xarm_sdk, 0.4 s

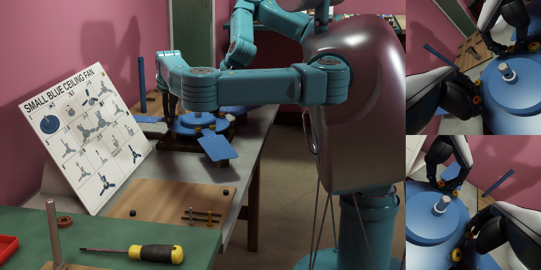R 502 -87 78, 0 0 -100, 92 -39 0, 19, tips 14 29 125, 25 64 125, 6 63 125. L 608 14 78, 1 1 -100, -42 91 0, 19, tips 16 -29 124, 24 -63 125, 6 -63 125. Base. Camera 146 1512 616, 22 -91 -36, -97 -23 -2
right.set_servo_cartesian([501.8, -87.1, 77.9, 179.8, 0.1, 67.3])
right.set_gripper_position(169)
right.move_thumb(14.3, 29.1, 124.8)
right.move_index(24.5, 63.6, 125.3)
right.move_middle(5.5, 62.8, 124.6)
left.set_servo_cartesian([607.9, 13.8, 77.6, 179.8, 0.4, -154.9])
left.set_gripper_position(168)
left.move_thumb(15.5, -29.4, 123.8)
left.move_index(23.5, -63.1, 125.0)
left.move_middle(5.7, -63.5, 125.1)
base.move(0.0, 0.0, 0.0)

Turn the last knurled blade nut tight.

right.set_servo_cartesian([501.2, -86.8, 78.2, 180.3, 0.0, 110.1])
right.set_gripper_position(178)
right.move_thumb(14.9, 29.1, 124.7)
right.move_index(24.0, 64.1, 125.3)
right.move_middle(6.0, 63.3, 124.6)
left.set_servo_cartesian([608.0, 13.0, 77.6, 179.6, 0.0, -111.6])
left.set_gripper_position(178)
left.move_thumb(15.4, -29.6, 123.9)
left.move_index(23.5, -63.8, 125.0)
left.move_middle(5.7, -64.5, 125.0)
